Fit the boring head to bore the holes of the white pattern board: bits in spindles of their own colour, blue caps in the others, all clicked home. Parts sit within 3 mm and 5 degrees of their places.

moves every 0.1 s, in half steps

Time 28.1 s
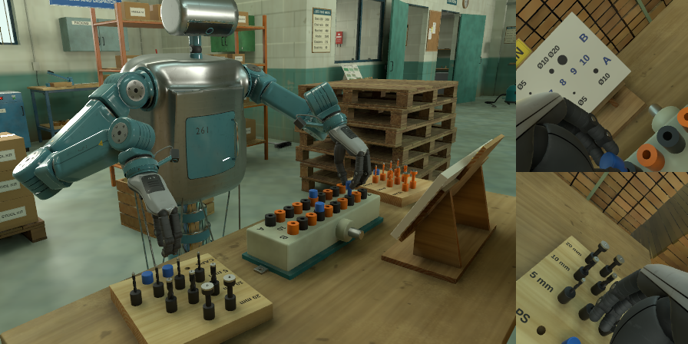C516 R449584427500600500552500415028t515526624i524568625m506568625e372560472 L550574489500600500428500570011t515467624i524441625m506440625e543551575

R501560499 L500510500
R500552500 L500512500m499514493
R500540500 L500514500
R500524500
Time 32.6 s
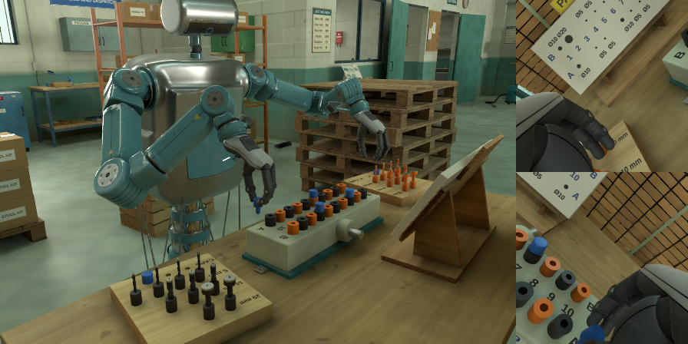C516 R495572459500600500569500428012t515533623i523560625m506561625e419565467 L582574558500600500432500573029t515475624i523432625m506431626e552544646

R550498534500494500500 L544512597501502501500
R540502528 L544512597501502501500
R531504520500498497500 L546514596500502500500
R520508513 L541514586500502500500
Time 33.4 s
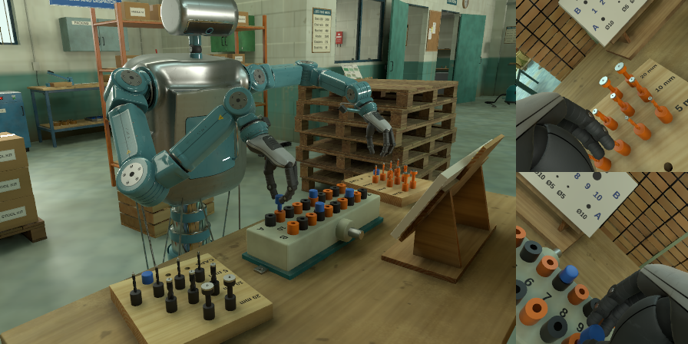C516 R506574466500600500572500431012t515533623i523560625m506561625e429566470 L597580590499600500434500575029t515475624i523432625m506431626e542515667

hold
L500500500
hold
Rt500518494i499491497m500491497 L500502500
R500502500t501524490i498488495m500488495 L499522499
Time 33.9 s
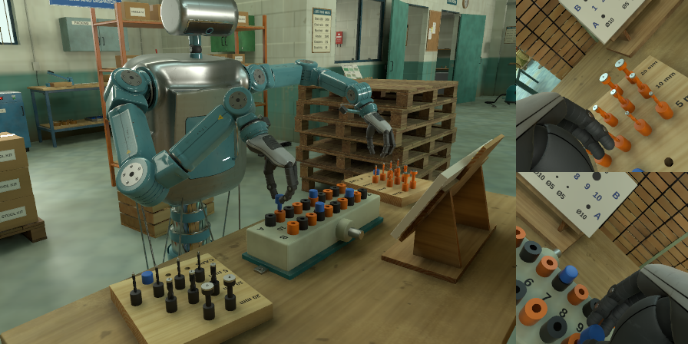C516 R506573466500600500572500431012t515533623i524560625m506561625e429566470 L598580591499600500434500575029t515475624i523432625m506431626e542515667

R500504500t502525490 L499542499
R500508500t503526489i498487495m499485493 L499556499
R500510500 L499558501
R500512500 L500550500
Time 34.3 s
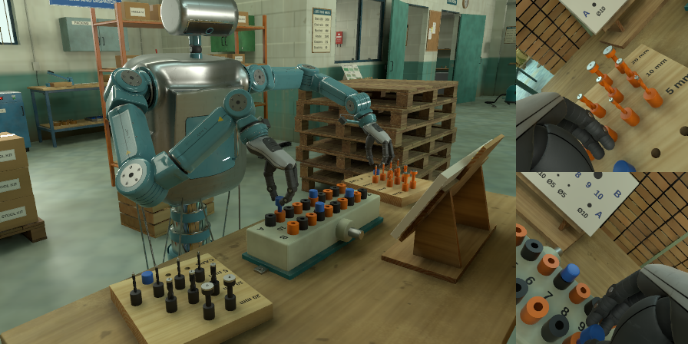C516 R506575466500600500572500431011t514534623i525559624m507561625e428567471 L597591591499600500433499575029t515475624i523432625m506431626e543521666

R500512500 L500536500
L500520500
hold
hold
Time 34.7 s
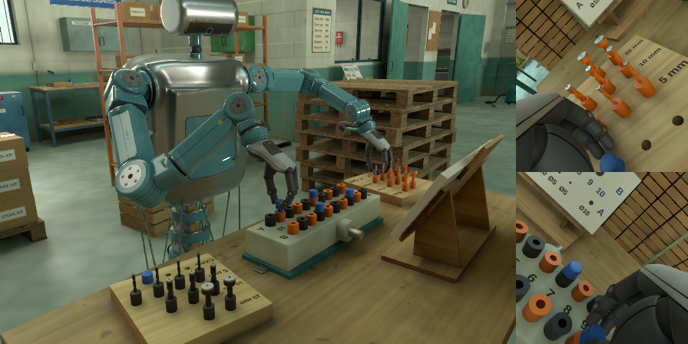C516 R506576466500600500572500431011t514534623i525559624m507561625e428567471 L597596591499600500433500575029t515475624i523432625m506431626e543524665

hold
R500510500t505527489i496487495m499484493 Lt500495500i500505500m500506499
R500520500
R500524500 Lt500495500i500505500m500506500
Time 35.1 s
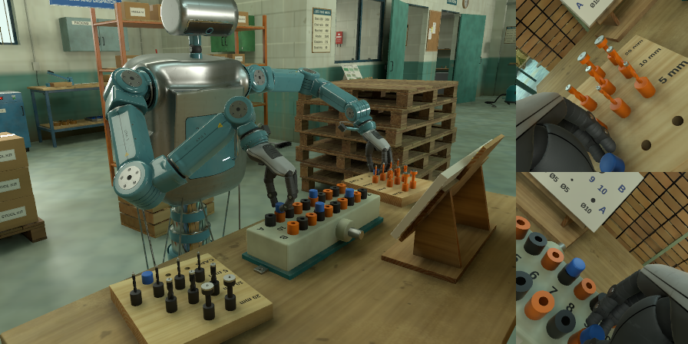C516 R506578466501600500572500431011t514534623i523559625m507561625e427568471 L597596591499600500434500575020t515471624i523436625m506436625e543524665

R500522500t505528488i498486495 Lt500496500i500504500
R500530500 Lt500494498i500503499m500503499
R500536500 Lt501483494i499508497m500508496
R500536500 Lt502478492i499511496m499511495
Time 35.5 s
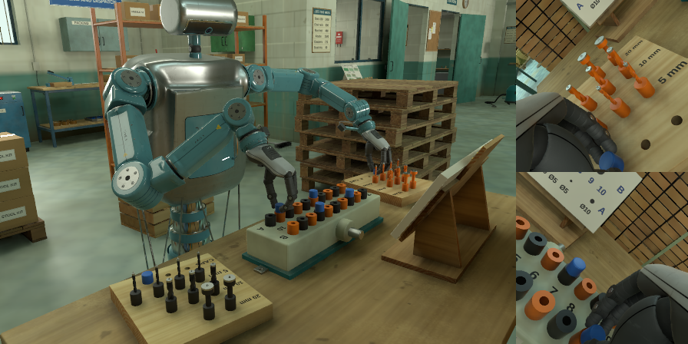C516 R506579466502600499572498431011t514533623i524558624m507560625e426569472 L597595591500600500434500575013t515467623i524439625m506439625e543524665

Rt504530487
R500524500 Lt503479492i498511496
R500510500 Lt502480493i498510497
R500502500 Lt502482494i498509497m500508496
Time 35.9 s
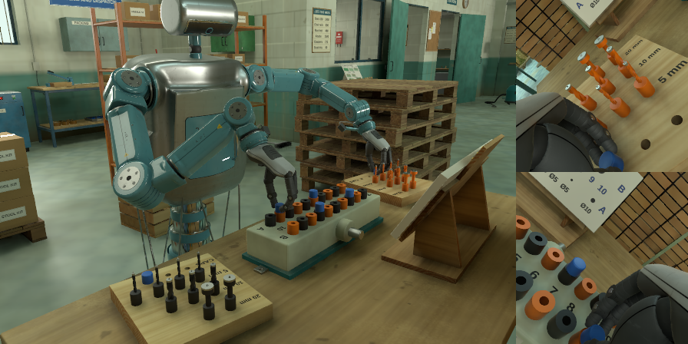C516 R506579466501600500572499431011t514533623i524558625m507561625e426569472 L597596591499600500433499575012t515466623i524440625m505440624e543524665

R500498500 Lt502484494i498508497m500507497
R500496500 Lt502486496i498507498m500506498
Lt502487496i499506498m500505498
Lt501488496
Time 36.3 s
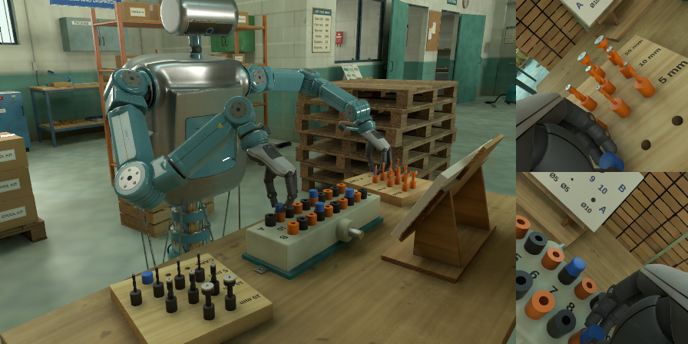C516 R506579466500600500572500431011t514533624i524559625m507561625e427568472 L597596591499600500433499575013t515467624i524439625m506440625e543524666

Lt501489496i499505498m500504498
Rt503522491i498490496m499488494 L500498500t501487496i499506498m500505498
Rt501508498i499497499m499496499 L500484500t502485496i499507498
Rt500499500i500501500m500501500 L500464497t502484495i499508498m500507497
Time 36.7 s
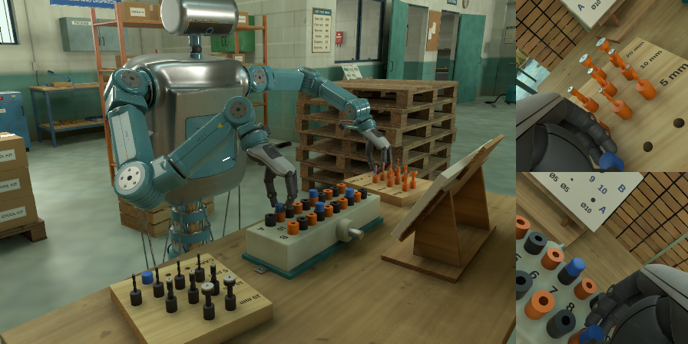C516 R506578466500600500572500431013t514532624i524559625m507561626e427568472 L597593591499600500433499575012t515467624i524439625m506439625e543523666

Rt500499500i500501500 L492446485
R500496500t500499500i500502500m501502500 L480438468i498509497
R497486497t500499500i500502500m500502500 L465440444
R490476493t500495500i500506500m500505500 L451450423
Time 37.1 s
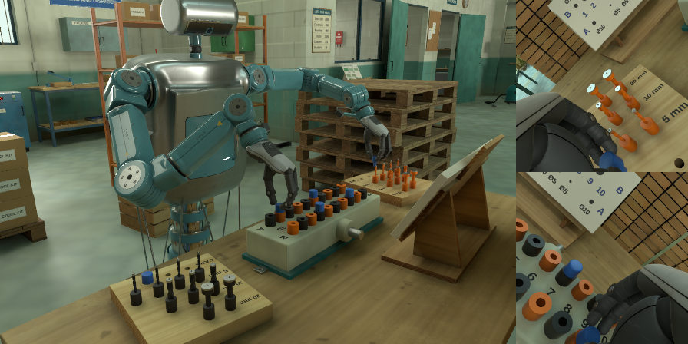C516 R505576466500600500572500431018t514530624i525562625m507564626e427568471 L592581582499600500434500575012t515467624i524439625m506440625e543522665

R471476479500502500500t500494500i500506500m499505500e479486481 L445460412500498500500
R446484461500506500500t501496500i499505500 L443468408500496500500e530586438
R425494448501508501500 L442474404
R412502442501510501500 L440480402500498500500
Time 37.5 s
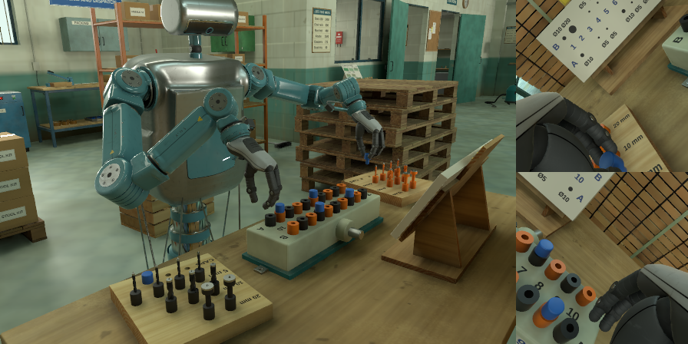C516 R493573457500600500569500428028t515526624i524568625m506568626e418566467 L580574562500600500432500573012t515467624i524439625m506440625e549539653

R409504439500510500500 L440486405500496500500
R408504438500512500500 L440488405
R408504438499512501500 L439490404500498500500
R411506438499512501500 L439492404500498500500
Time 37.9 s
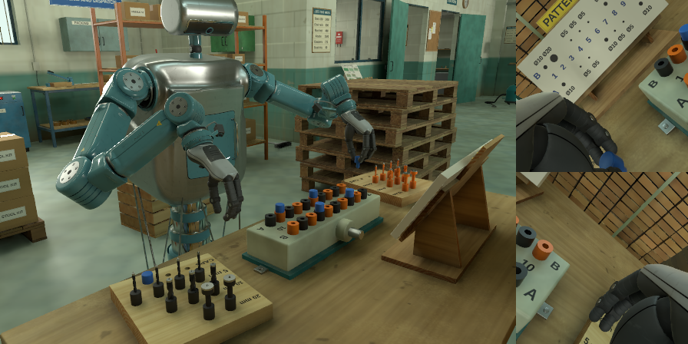C516 R474574444500600500563500422028t515526624i524568625m506568626e398564465 L567572542500600500430500572012t515467624i524439625m506440625e554551630

R411506438500514500500 L439494404500496500500
R408506438501514501500 L440496402
R408508438501512501500 L440498402500498500500
R412510439500510500500 L440500405500498500500e485500392
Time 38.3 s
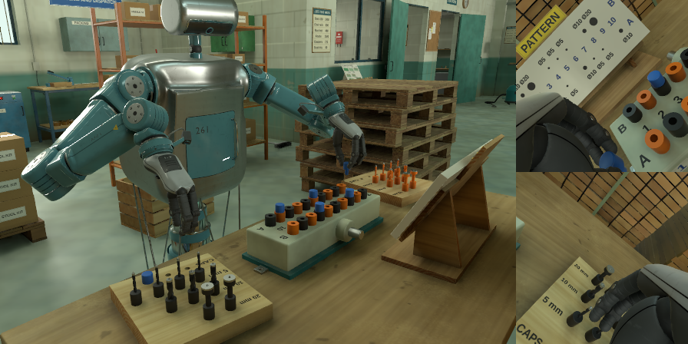C516 R454576431500600501555500417028t515526624i524568625m506568626e379559468 L554571521499600500429499570012t515467624i524439625m506440625e553555605

R420514446500508500500 L444502413
R431516454499506501500 L454506426
R453518468499504501500 L466512448500498500500
R474516481 L480514468
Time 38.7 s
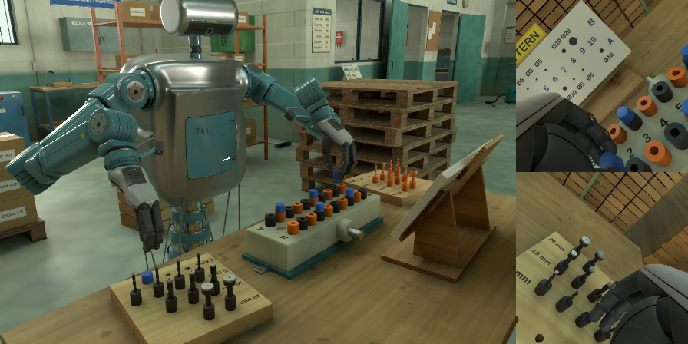C516 R442579422500600500552500415028t515526624i524568625m506568626e368557472 L545572507500600501428499569012t515467624i524439625m506440625e549555588

R488512492500502500500 L491510486
L498504496
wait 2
R500500500
R500504500 Lt502481493i498511496m500508496
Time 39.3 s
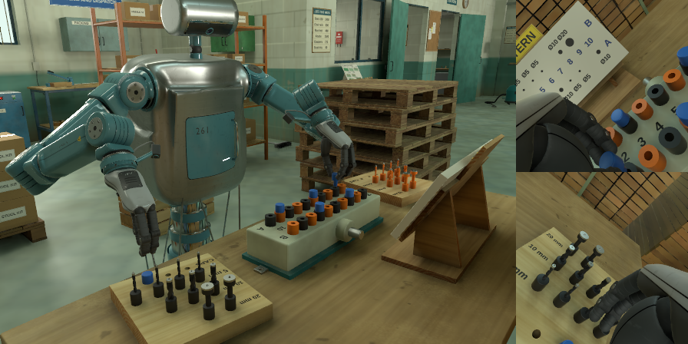C516 R441580422500600500552500414028t515526624i524568625m506568626e368558473 L545573506500600500428499569012t515467624i524439625m506440625e548555587

R500522500 L499502501t503475490i498514495m500512495
R500542500 L496506502t503474489i498515494
R501556499 L497510500t503474489
R500558500 L500512500i497515494m499513494
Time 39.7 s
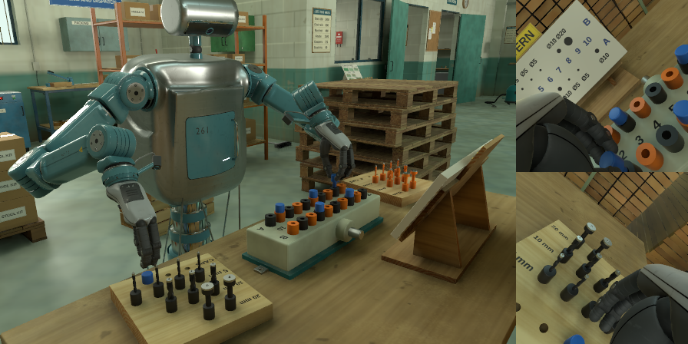C516 R441587421500600500552500414028t515526624i524568625m506568626e367561476 L544574506500600500428499569011t515466623i525440625m507439625e548556587

R500550500 L500512500
R500538500 L500512500
R500520500 L500508500
hold
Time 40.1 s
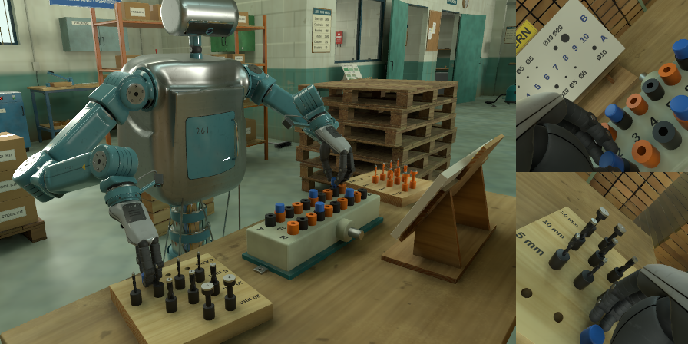C516 R441595421500600500552500414028t515526624i524568625m506568626e367564479 L544577506500600500428499569011t515466623i525440625m506439625e547557588

hold
hold
Rt500502500i500498500m500496499 L500510500t504473489i496516494
R499498499t500504500i500496500m500494499 L500520500t504472488m499514493
